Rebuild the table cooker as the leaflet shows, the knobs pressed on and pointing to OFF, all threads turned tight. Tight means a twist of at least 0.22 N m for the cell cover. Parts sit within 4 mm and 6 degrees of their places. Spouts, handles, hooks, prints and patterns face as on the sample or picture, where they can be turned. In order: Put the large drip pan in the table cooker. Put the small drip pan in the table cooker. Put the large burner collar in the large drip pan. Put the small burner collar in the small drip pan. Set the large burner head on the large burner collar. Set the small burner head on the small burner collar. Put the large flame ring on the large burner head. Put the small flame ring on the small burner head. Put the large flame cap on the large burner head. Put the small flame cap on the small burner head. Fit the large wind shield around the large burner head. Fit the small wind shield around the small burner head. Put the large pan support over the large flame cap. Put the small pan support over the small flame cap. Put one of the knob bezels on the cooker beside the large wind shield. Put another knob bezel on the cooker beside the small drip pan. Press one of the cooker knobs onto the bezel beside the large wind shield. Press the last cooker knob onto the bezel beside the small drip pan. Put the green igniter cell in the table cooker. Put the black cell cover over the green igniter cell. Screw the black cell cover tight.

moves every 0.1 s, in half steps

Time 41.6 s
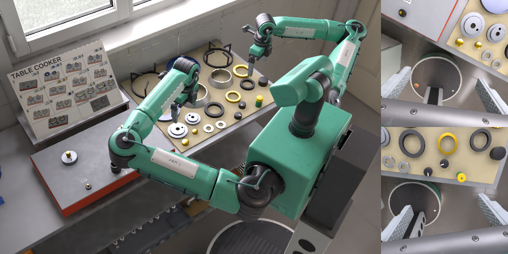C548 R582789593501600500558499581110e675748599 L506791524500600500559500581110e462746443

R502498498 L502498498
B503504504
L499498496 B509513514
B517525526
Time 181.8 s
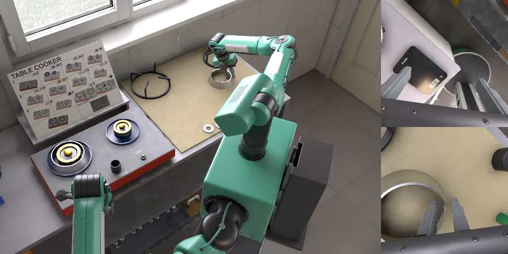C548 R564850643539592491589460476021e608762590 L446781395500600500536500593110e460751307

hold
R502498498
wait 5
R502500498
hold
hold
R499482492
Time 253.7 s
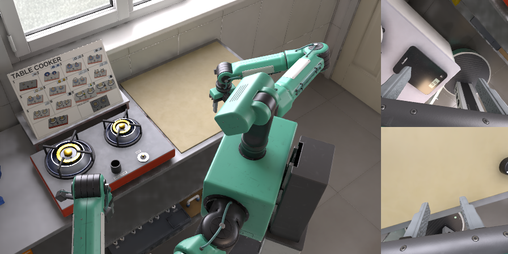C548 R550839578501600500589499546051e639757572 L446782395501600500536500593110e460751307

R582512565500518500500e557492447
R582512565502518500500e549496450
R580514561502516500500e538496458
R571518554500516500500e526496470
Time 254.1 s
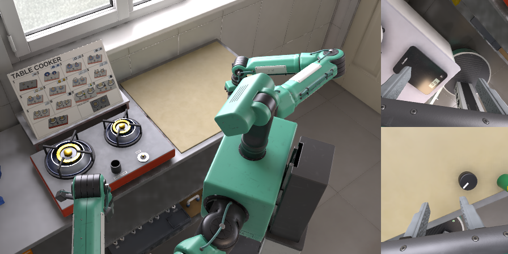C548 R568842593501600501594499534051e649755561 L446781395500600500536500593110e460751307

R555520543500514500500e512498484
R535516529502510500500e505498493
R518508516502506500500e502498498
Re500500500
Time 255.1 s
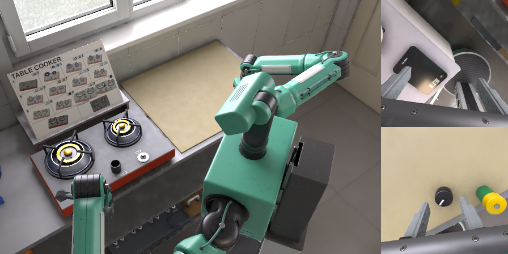C548 R576846600501600501597499526051e652755558 L446782395500600500536500593110e460751307

R497500496
hold
hold
hold
R502510500
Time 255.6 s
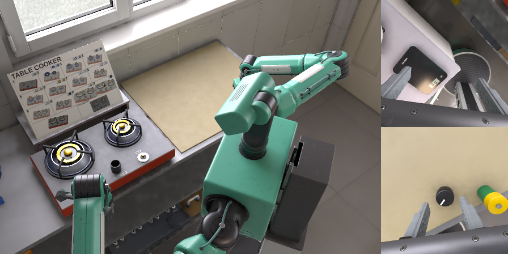C548 R576846600501600501597499526051e651755559 L446782395500600500536500593110e460751307

R504522499
R502524500
R502520498
R500514498
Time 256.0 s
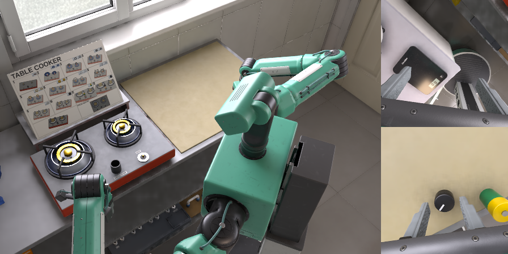C548 R576851600501600501597499526051e650755560 L446781395500600500536500593110e460751307

R502508498e495506505
Re498508502
R502500500500502500500
R500498500500502500460
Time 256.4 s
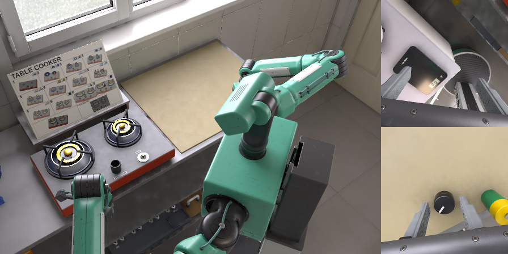C548 R576853600501600501597499525051e650756561 L446781395500600500536500593110e460751307

R500498498500500500460
R502498498500500500460
hold
hold
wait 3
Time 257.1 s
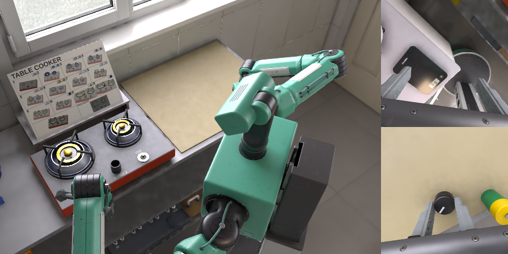C548 R576853600501600501597499525034e650755561 L446781395500600500536500593110e460751307

R497484496
R493470491
R483462480500502500500e505504493
R469460470500504500500
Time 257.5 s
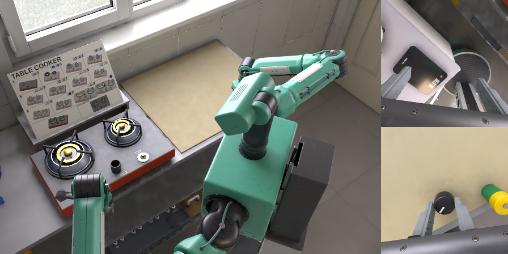C548 R574848598501600501597499524034e651755560 L446782395500600500536500593110e460751307

R451466457500512500500
R438476446500522500500
R433482441498528500500e469514535
R431484439498534500500e461518540
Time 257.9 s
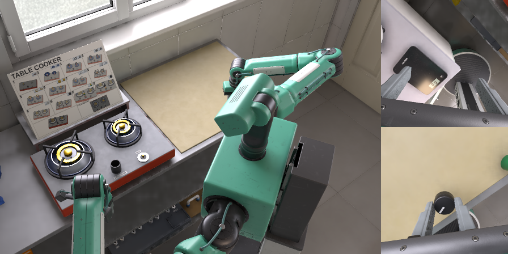C548 R561842587501600500600499510034e646756565 L446782395501600500536500593110e460751307

R429484440500538500500e452512547
R431486439500538500500e448512548
R431484439500536502500e442512549
R431484439500536502500e434510550
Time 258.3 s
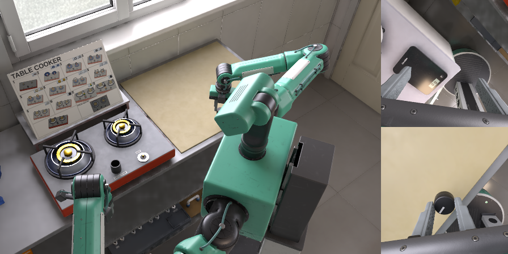C548 R545839574501600500598499482034e635759575 L446782395501600500536500593110e460751307

R431484439500538500500
R431486441500538500500
R431484441500538500500
R431484441498538502500
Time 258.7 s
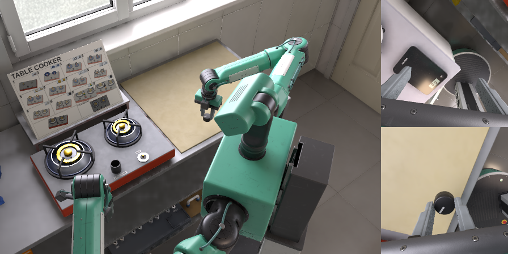C548 R529836561501600500589499454034e616760587 L446782395500600500536500593110e460751307

R431484439500538502500
R431484439500538500500
R431486441500536500500
R431486441500538502500e380492523
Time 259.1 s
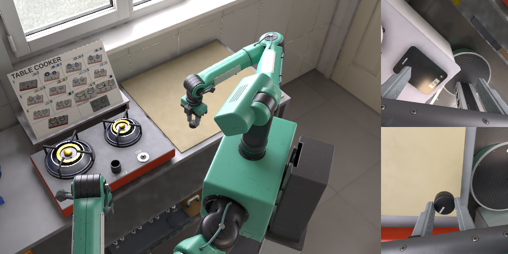C548 R514833547501600500572499431034e592761595 L446782395500600500536500593110e460751307

R431484439500538502500e383488513
R431484441500538502500
R431486439500538500500
R431484441500536500500
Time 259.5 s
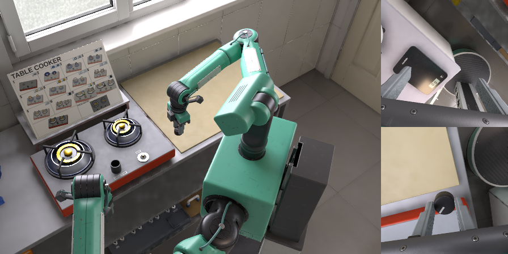C548 R498830534501600500549500413034e566759596 L446782395500600500536500593110e460751307

R431484441500536502500
R431484441500538502500
R431486441498538502500e399494470
R431488441498538502500e402492466
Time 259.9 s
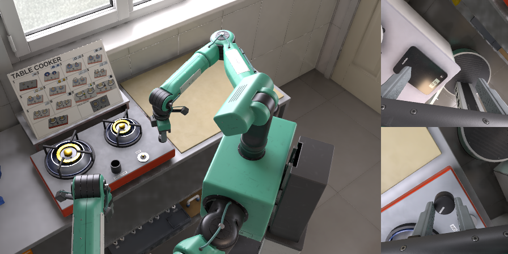C548 R482827520500600500523499403034e542759591 L446782395500600500536500593110e460751307

R431492443500538502500
R435498445500536500500
R447510453500534500500
R461518467500532502500
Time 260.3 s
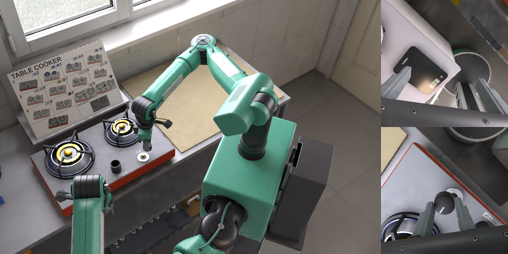C548 R468828508501600500495500400034e523759583 L445782395501600500536500593110e460751307

R479520481498526502500
R490516489498516502500
R497508496500508502500
hold
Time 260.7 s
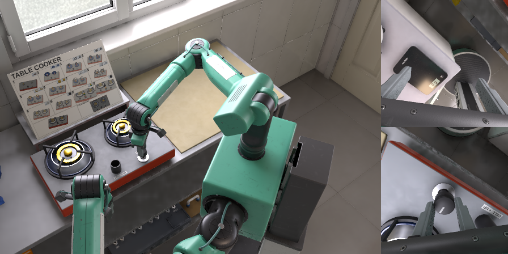C548 R464831505500600499481499402034e519762581 L446782395500600500536500593110e461751307

hold
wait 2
R504498501
R505498503
hold
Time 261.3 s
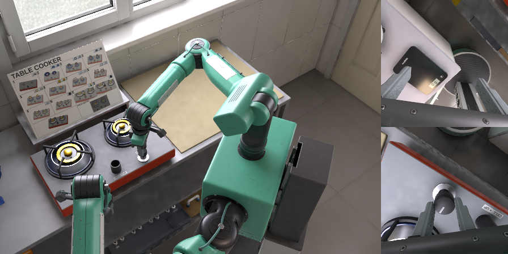C548 R464831506500600499481499402034e520762581 L445782395501600500536500593110e461751307

hold
hold
R502500500
R504506499
R504510499500500498500
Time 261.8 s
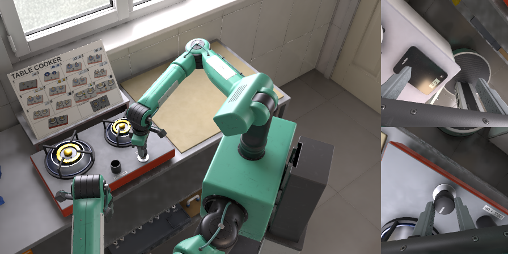C548 R465832505500600499481499402034e520762581 L446782395501600500536500593110e461751307

R504510501
R502510502
R502510500
R502508500
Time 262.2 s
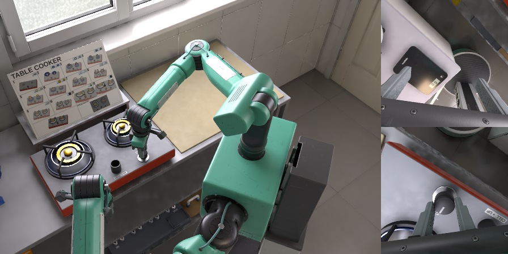C548 R465835505501600499481499402034e519763581 L446782395501600500536500593110e461751307

R502508502
R502506502
hold
R502500500
hold
